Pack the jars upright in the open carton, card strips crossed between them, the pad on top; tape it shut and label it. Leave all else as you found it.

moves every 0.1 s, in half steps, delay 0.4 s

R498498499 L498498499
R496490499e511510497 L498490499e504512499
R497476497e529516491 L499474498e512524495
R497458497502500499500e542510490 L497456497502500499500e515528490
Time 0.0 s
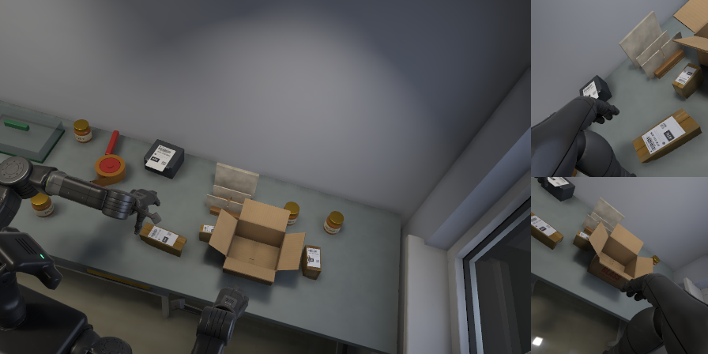C550 R516778358500600500535500593096t515488623i521606624m504606625r487607622l472604602e487737261 L454798440500600500465500407096t515512623i521394624m504394625r487393622l472396602e369760440

R499446498e543494495 L497444497e517520482
R498444499e537480499 L496446499e518516478
R497452503498500499500e532474504 L498456501e519516476
R497466505e528474503 L499472504498500501500e519520474
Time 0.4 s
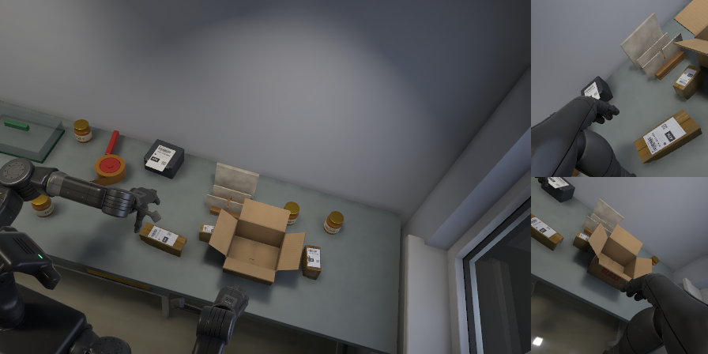C550 R516775358500600500535500594096t515488623i521606624m504606625r487607622l472604602e490738260 L454794440500600500465500407096t515512623i521394624m504394625r487393622l472396602e370762440

R498486506498500501500e520488503 L499490504e520532478
Re510500503 Le514528487
hold
L499496502
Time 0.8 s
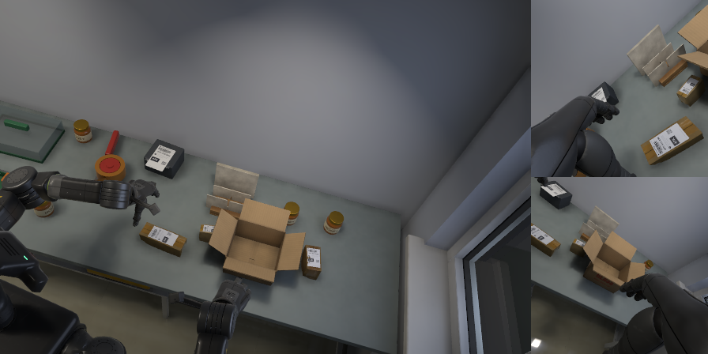C550 R516765358500600501536499593096t515488623i521606624m504606625r487607622l472604602e497736259 L454784440500600501465501406096t515512623i521394624m504394625r487393622l472396602e373766436

L498496501
hold
hold
Li501500500r500508501l500501501
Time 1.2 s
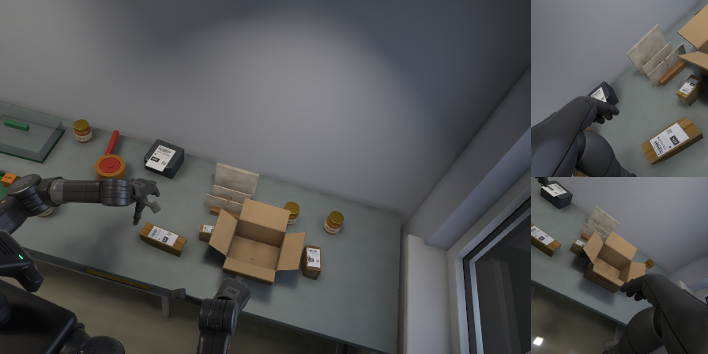C550 R516765358499600500535500594096t515488623i521606624m504606625r487607622l472604602e500734260 L454784440500600500464500407096t515512623i521394624m504394625r487393622l472396602e375771433

Li502500500m501500500r500538496l502520507
Lm502500500r502563471l505552499
Li502500500r502555450l507563472
Lr502529451l505543452
Lr501506471
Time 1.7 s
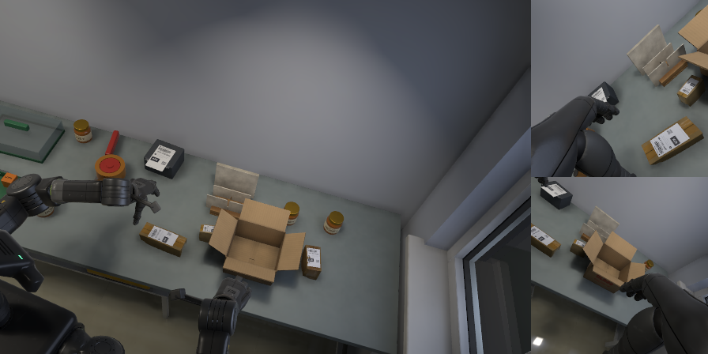C550 R516765358500600500535500593096t515488623i521606624m504606625r487607622l472604602e500734260 L454784440500600500464500407096t515512623i521394624m504394625r488395622l472396602e375771433

Ll500500481
Lr501499497
L489498503500498500500t500495501i500509501m500506500l501500498
L473500507500496500500t500489501i500514501m500511500e477488510
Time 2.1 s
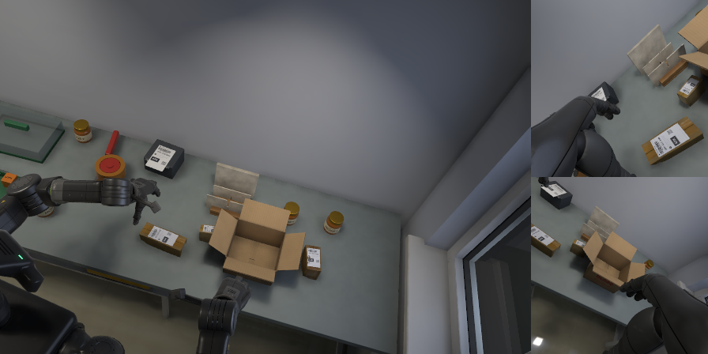C550 R516765358500600500535500593096t515488623i521606624m504606625r487607622l472604602e500734260 L454784440500600500465500407096t515512623i524395624m506394625r490460577l479461580e375771433

L446500517500492500500t500489501i500509501m500512500r500500499e444474523
L412500527500488500500t500494500i500504500m500505500l500500499e409458532
L385502536498482499500t500495500i500502500m500505500e382448531
L370502540498480499500t500491501i500505500l500500499e363436524
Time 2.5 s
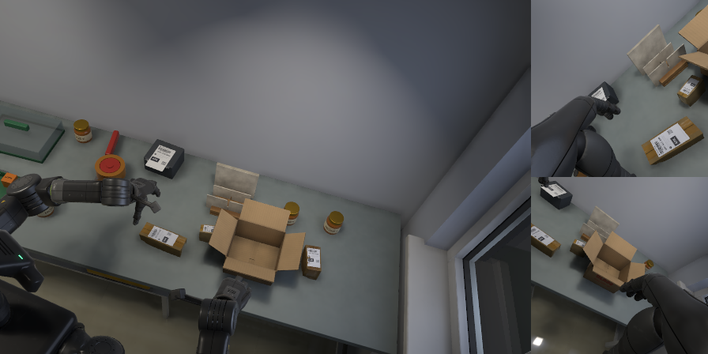C550 R516765358500600500535500593096t515488623i521606624m504606625r487607622l472604602e500734260 L453784441500600500465500406096t515511623i524397625m506395625r490460567l478461561e375771433

L368500540500480500500t500498500i500501500m500502500e357428510
L368502540500480500500m500501500e363436495
L366500539500480500500e370464484
L368502540498480501500t500501500e379496479
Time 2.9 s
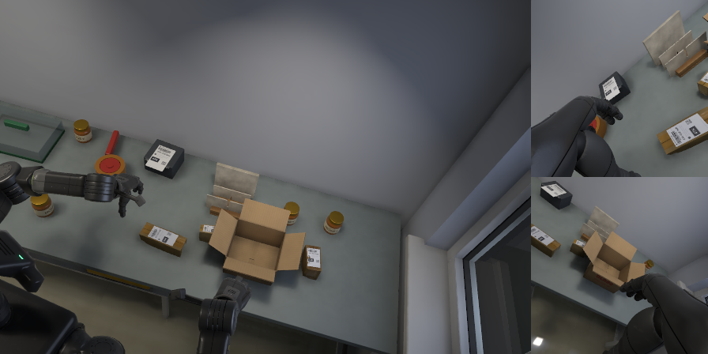C550 R516765358499600500535500593096t515488623i521606624m504606625r487607622l472604602e500734260 L438785445500600500473500404079t515501624i524407626m506405625r490460566l479461560e358764439

L367502542498480501500e383512472
L367502542500478500500e390512463
L365502541500478500500e390512455
L365504541499480502500e396512448
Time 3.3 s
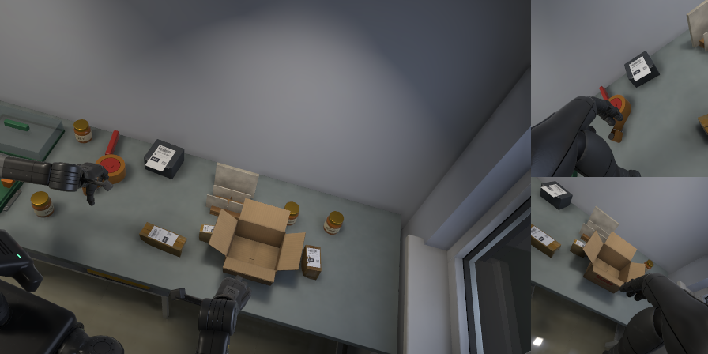C550 R516765358500600500536500593096t515488623i521606624m504606625r487607622l472604602e500734260 L412785453501600501486501401075t515498624i524409626m506408625r490460566l479461559e330752439

L374502539499482502500e407508445
L389502535500482500500
L414502527500486500500
L441502520500490500500
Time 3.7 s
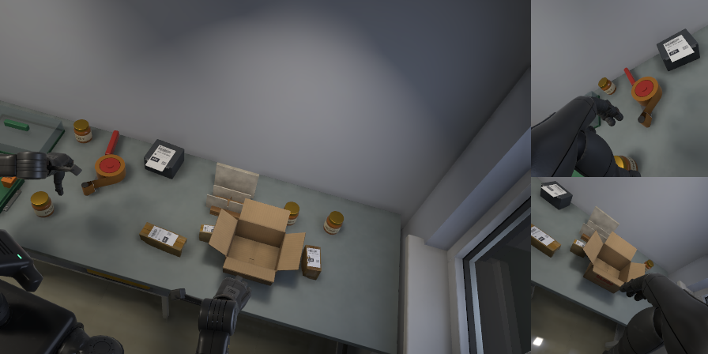C550 R516765358500600500535500593096t515488623i521606624m504606625r487607622l472604602e500734260 L385786461501600500501500400075t515498624i524408626m506408625r490460566l479461559e308755432

L468500512
hold
hold
hold
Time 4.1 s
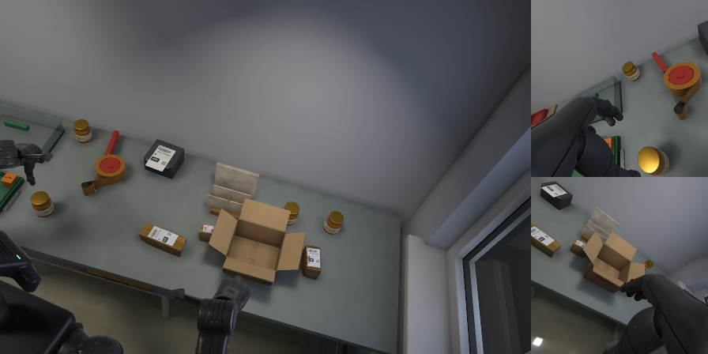C550 R515764358500600500536500593096t515488623i521606624m504606625r487607622l472604602e500734260 L363786468501600500513500401075t515498624i524408626m506408625r490460566l479461559e292756421

hold
hold
L500516500
L501536498
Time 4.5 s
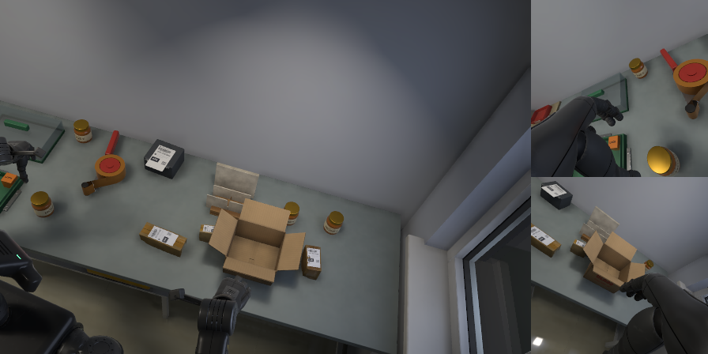C550 R515764358500600500535500593096t515488623i521606624m504606625r487607622l472604602e500734260 L359787469501600500515500401075t515498624i524408626m506408625r490460566l479461559e289757419

L501560496
L501574496
L501584496
L501586496
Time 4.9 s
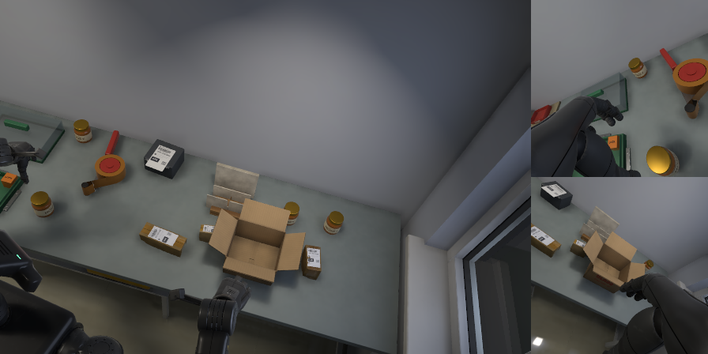C550 R516764358500600500535500593096t515488623i521606624m504606625r487607622l472604602e500734260 L359789469501600500515500401075t515498624i524408626m506408625r490460566l479461559e289757419

L501582496e495518495
L501580496
L501568498
L500556500
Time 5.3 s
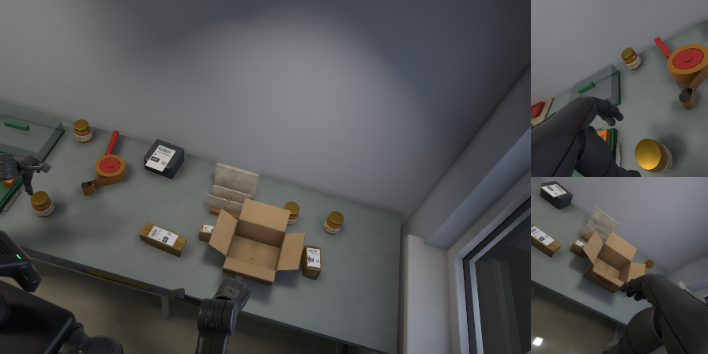C550 R515764358500600500535500593096t515488623i521606624m504606625r487607622l472604602e500734260 L359803468501600500515500401075t515498624i524408626m506408625r490460566l479461559e288762418

L500544500
L500534500
L501518502
hold
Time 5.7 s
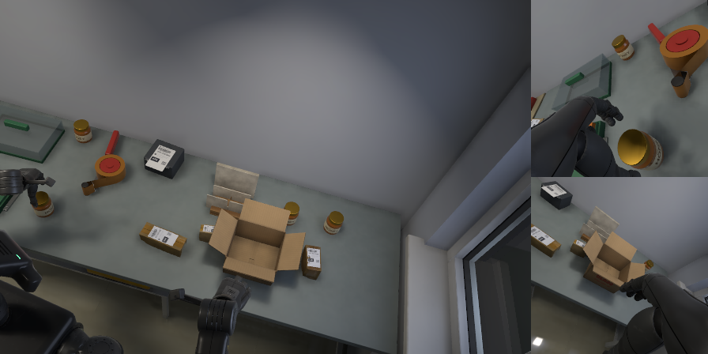C550 R515764358500600500535500593096t515488623i521606624m504606625r487607622l472604602e500734260 L359818467500600500515500401075t515498624i524408626m506408625r490460566l479461559e287766417

L499500502
hold
hold
hold
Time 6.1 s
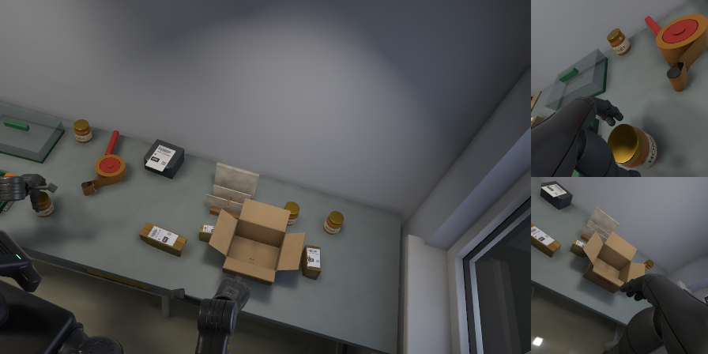C550 R515764358500600500535500593096t515488623i521606624m504606625r487607622l472604602e500734260 L359824467501600500515500401075t515498624i524408626m506408625r490460566l479461559e287768417

hold
L499498502
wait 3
Lt500495500i500504500m500506500
Lt500489500i500510500m500511500
Lt500489500i500511500m500512500
Lt500489500i500511500m500512500
Lt500490500i500512500m501512500
Lt500495500i500508500m501500500
Lt501489498i499504499m500505498r500500499
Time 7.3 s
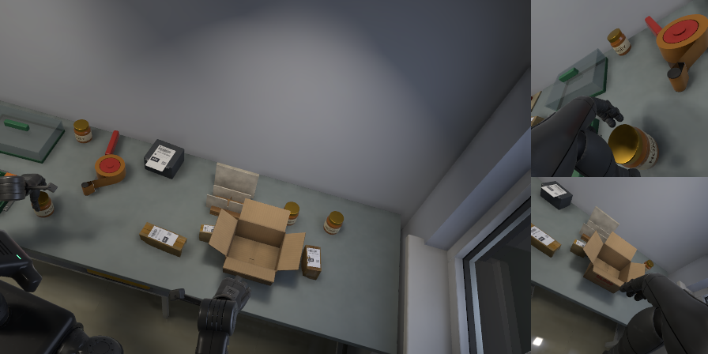C550 R515764358500600500535500593096t515488623i521606624m504606625r487607622l472604602e500734260 L359824467501600500515500401066t515494625i524412626m506413625r490460566l479461559e287768417

Lt502474495i498509498m499511496r500500497l500500498
Lt503464490i498515496m499517494l501500497
Lt503466491i498516497r500500497
Lt503464490i499519496m500520495r500500497l501499497
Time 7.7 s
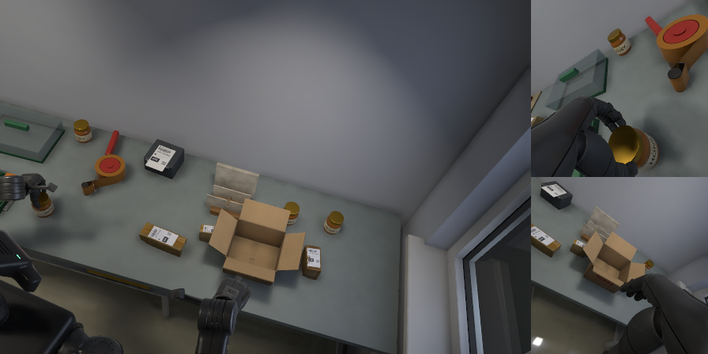C550 R515764358500600500535500593096t515488623i521606624m504606625r487607622l472604602e500734260 L359824467501600500515500401050t515487625i524423626m507422626r490460566l479461559e287768417

hold
Lr500500497l500500498
Lr500500497l500500498
hold
